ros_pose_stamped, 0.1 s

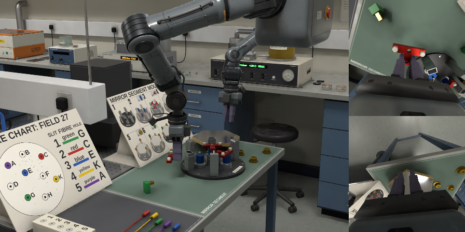R 382 -326 94, 0 17 -98, -100 1 0, 18. L 334 199 100, 1 0 -100, 42 -91 0, 17. Base. Camera -481 1535 695, 51 -82 -27, -85 -52 -2
right_pose: {position: {x: 0.3821, y: -0.3261, z: 0.0937}, orientation: {x: -0.699, y: 0.709, z: 0.062, w: 0.062}}
right_gripper: {position: 0.0180}
left_pose: {position: {x: 0.3345, y: 0.1992, z: 0.1004}, orientation: {x: 0.977, y: 0.213, z: 0.004, w: 0.001}}
left_gripper: {position: 0.0170}
base: {forward: 0.0000, left: 0.0000, turn_left: 0.000}

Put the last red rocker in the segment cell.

right_pose: {position: {x: 0.3820, y: -0.3263, z: 0.0938}, orientation: {x: -0.699, y: 0.709, z: 0.062, w: 0.061}}
left_pose: {position: {x: 0.3311, y: 0.1844, z: 0.1404}, orientation: {x: 0.970, y: 0.243, z: -0.002, w: 0.000}}
left_gripper: {position: 0.0000}
base: {forward: 0.0000, left: -0.0002, turn_left: 0.000}
